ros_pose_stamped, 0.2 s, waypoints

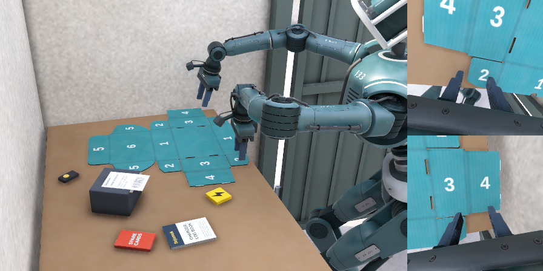R 677 -166 70, 25 1 -97, 63 -76 15, 48. L 445 145 47, 5 -7 -100, 49 -87 8, 45. Base. Camera 172 1358 756, 28 -84 -47, -95 -32 1
right_pose: {position: {x: 0.6774, y: -0.1656, z: 0.0695}, orientation: {x: 0.931, y: 0.343, z: 0.121, w: 0.037}}
right_gripper: {position: 0.0479}
left_pose: {position: {x: 0.4447, y: 0.1445, z: 0.0469}, orientation: {x: 0.967, y: 0.252, z: 0.013, w: 0.040}}
left_gripper: {position: 0.0446}
base: {forward: 0.0000, left: 0.0000, turn_left: 0.000}

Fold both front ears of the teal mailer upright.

right_pose: {position: {x: 0.6412, y: -0.1659, z: 0.0529}, orientation: {x: 0.958, y: 0.284, z: 0.033, w: -0.015}}
right_gripper: {position: 0.0449}
base: {forward: 0.0001, left: -0.0001, turn_left: 0.000}
